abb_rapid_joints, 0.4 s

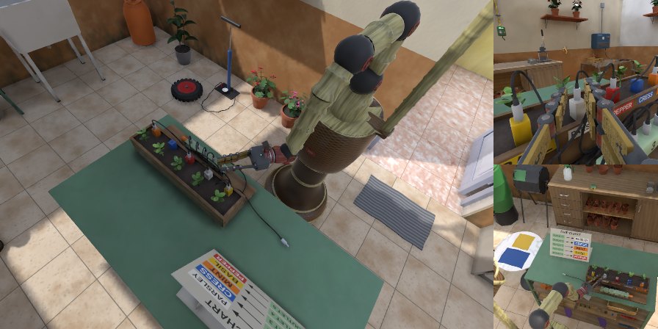R joints 3 3 87 74 -156 76 -7, 671 -144 159, 90 -45 1, -45 -90 1, 26. Torso joints 316. Base. Camera 985 222 920, -43 -34 -84, -73 68 9
MoveAbsJ [3.0,3.5,87.0,73.8,-155.8,76.2,-6.7], vmax, fine, tool0;
g_MoveTo 25.6;
Set_torso [316.0];
Set_base [0.0,0.0,0.0];

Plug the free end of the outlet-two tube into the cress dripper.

MoveAbsJ [-6.3,-14.1,81.0,94.3,-150.0,57.1,4.9], vmax, fine, tool0;
Set_base [-0.2,0.0,0.0];
